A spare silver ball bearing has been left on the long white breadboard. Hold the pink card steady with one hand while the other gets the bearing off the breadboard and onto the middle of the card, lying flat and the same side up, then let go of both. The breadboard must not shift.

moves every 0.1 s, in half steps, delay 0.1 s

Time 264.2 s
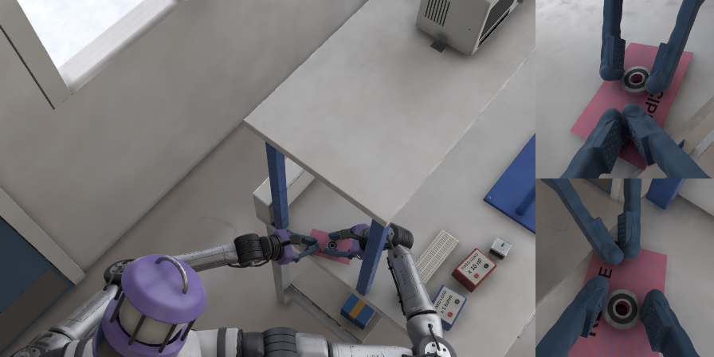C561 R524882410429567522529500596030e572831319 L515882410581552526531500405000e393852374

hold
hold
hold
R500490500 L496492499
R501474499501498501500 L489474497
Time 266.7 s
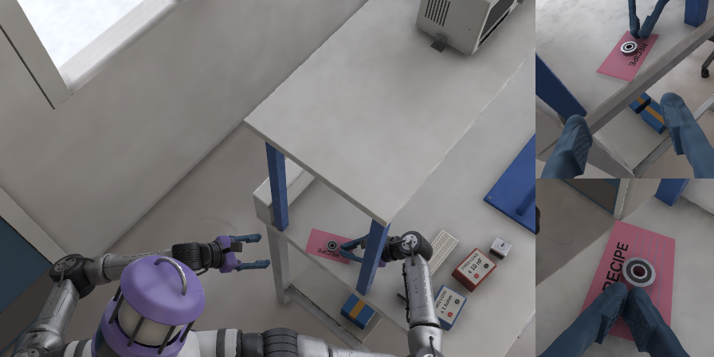C561 R533883405420557520524499597000e569839316 L480862398581552527531501405061e358854380

R532524536497516497500e502498513
R539524543499520499500
R543526547500524497500
R547526549499524496500
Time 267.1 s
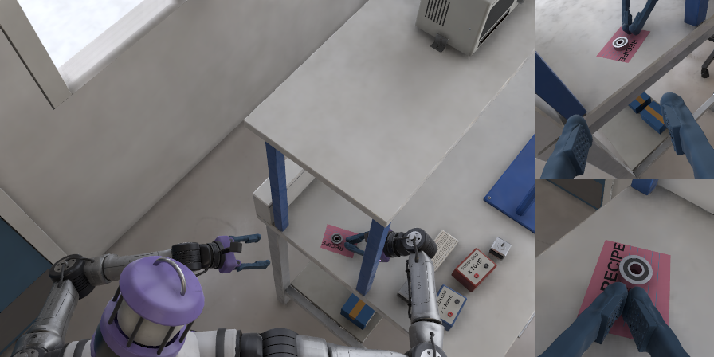C561 R537883411422557528534500594000e570839318 L479863398581552527531501405061e358854380

R546524547497522497500
R546526550499524496500
R546526547499524499500
R547526549499526496500
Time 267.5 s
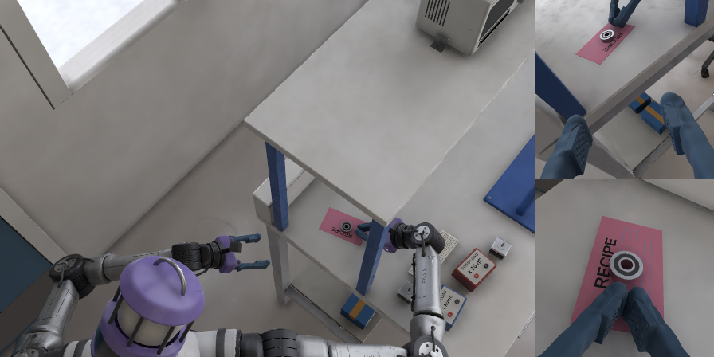C561 R546883421427556539548500588000e569839323 L479862398581552527531501405061e358854380

R546526547499524496500
R546526547499524499500
R546526547499524499500
R545526546499524499500
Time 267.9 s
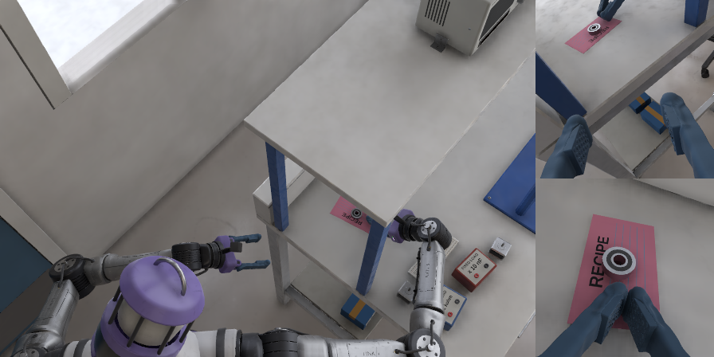C561 R555883431436557551562500578000e569841327 L479862398581552527531501405061e358854380

R543526547497524497500
R543526547497522497500
R543526547497522497500
R543526547499524499500
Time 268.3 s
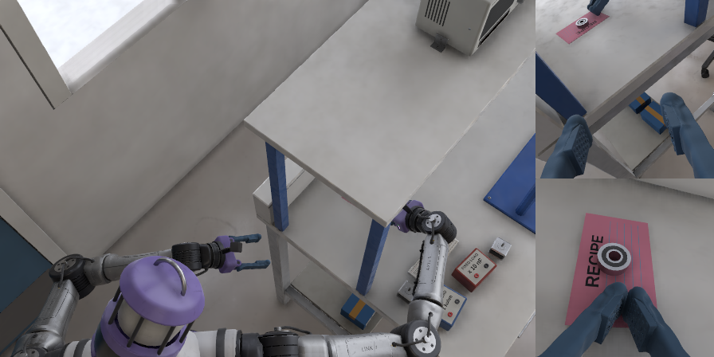C561 R563883441445557561574500567000e567842333 L479862398581552527531501405061e358854380

R545524549499524499500
R543526547499524499500
R543526547499524499500
R543526545499522499500
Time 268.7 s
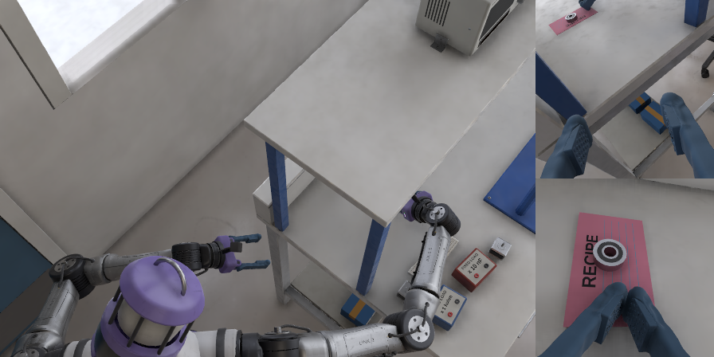C561 R572883451456557569584500554000e565844340 L479862398581552527531501405061e358854380

R542526546497522500500
R540526545497522500500
R532526536499518499500
R524526526499512499500
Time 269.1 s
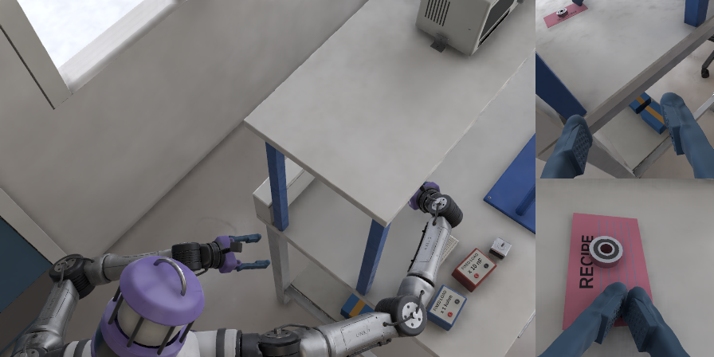C561 R581883461467558575592500540000e561844349 L479862398581552527531501405061e358854380

R516526515499506499500
hold
R504524501499502499500
hold
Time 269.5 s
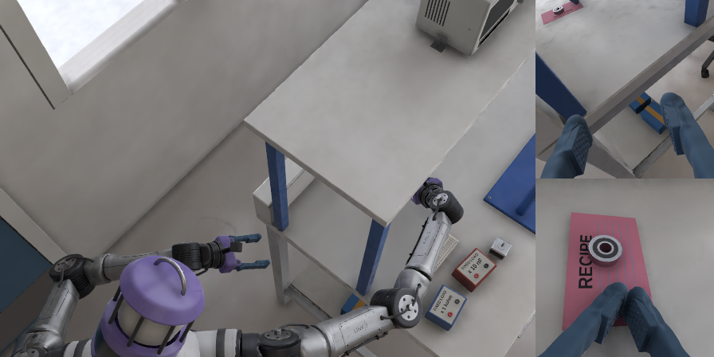C561 R584883464471557577594500535000e560843353 L479862398581552527531501405061e358854380

hold
R501508501
R500490500497500500510
R501472499
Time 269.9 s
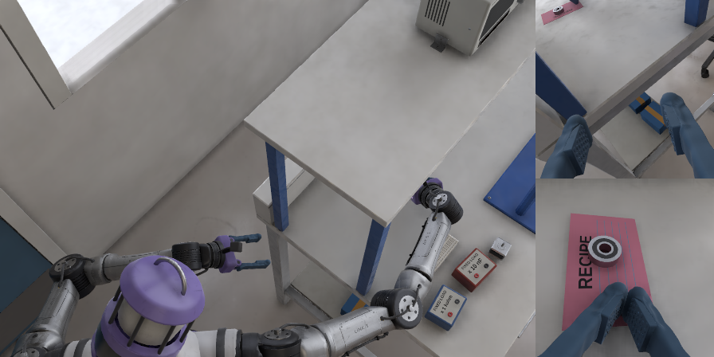C561 R584883464472557577594500535000e560843353 L480863398581552527531500405061e358854380

R503452494500500500534
R504440484
R510436476500500500525
R516440463
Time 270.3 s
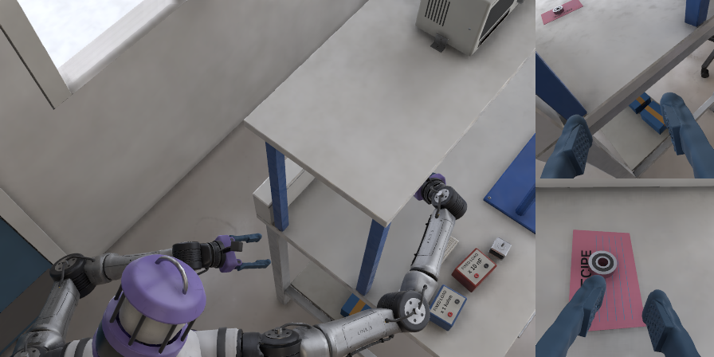C561 R584874462472558576594500535034e563839349 L480863399581552526531500405061e358854380

R518448456500500500522
R514458463
R509468473
R504482487
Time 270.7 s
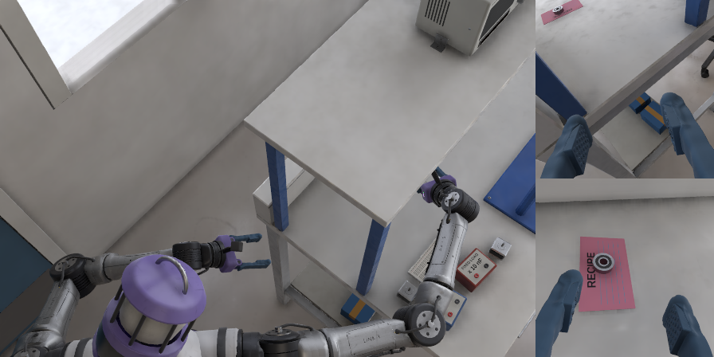C561 R588862454472558577594500534070e569832339 L480863399581552526531500405061e358854380

hold
R500502500
hold
hold
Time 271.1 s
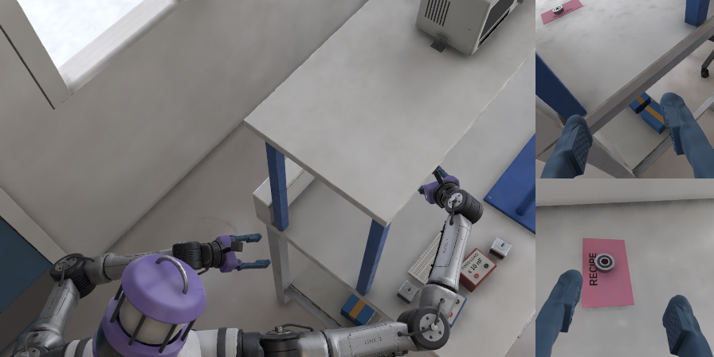C561 R588859452472558577594500534070e570830337 L480863399581552526531500405061e358854380

hold
hold
hold
hold
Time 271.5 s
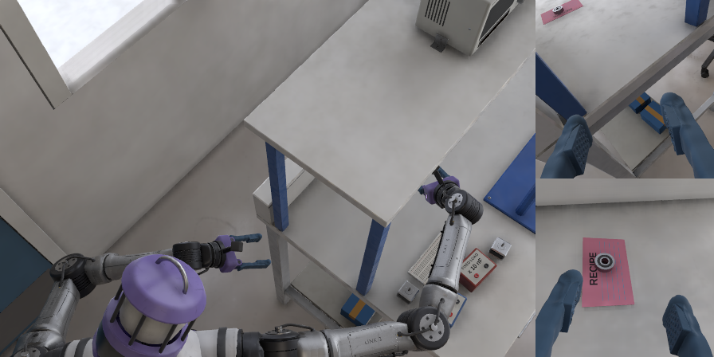C561 R588860452472558577594500535070e570830337 L480863399581552526531500405061e358854380

hold
hold
hold
hold
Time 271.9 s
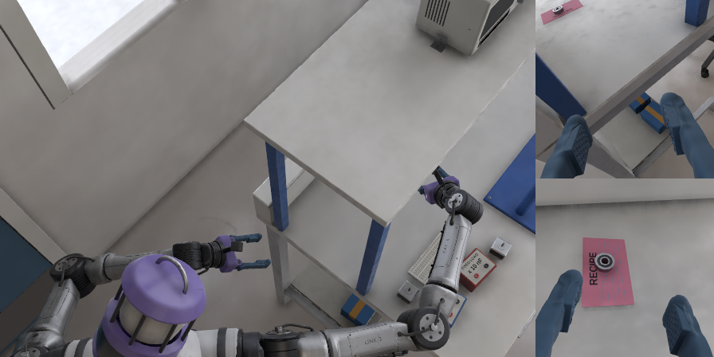C561 R588860452472558577594500535070e570830337 L480863399581552526531500405061e358854380

done
